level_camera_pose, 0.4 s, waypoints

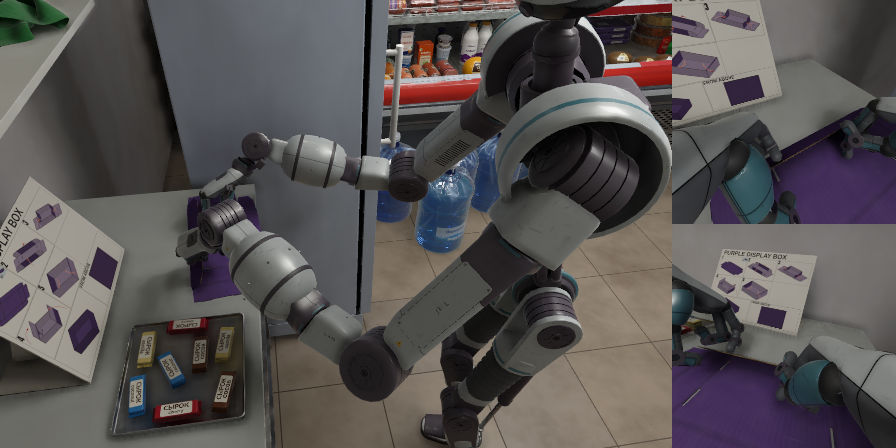R -338 931 1094, -1 89 -45, -97 -12 -22, 0, tips 50 100 103, 28 68 153, 8 43 95. L -331 907 949, 16 89 43, 98 -18 2, 31, tips 24 -22 137, 24 -92 137, 8 -54 93. Base. Camera 948, 0 65 76, 100 1 0
R415733523499589455403488478000t500500500i500500500m500500500 L417727487516589543598482502031t500500500i500500500m500500500 B500500500

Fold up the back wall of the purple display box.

R416737524501589455403490479000t498500500i504507503 L418730488516589543598481502033t500500501i499496501
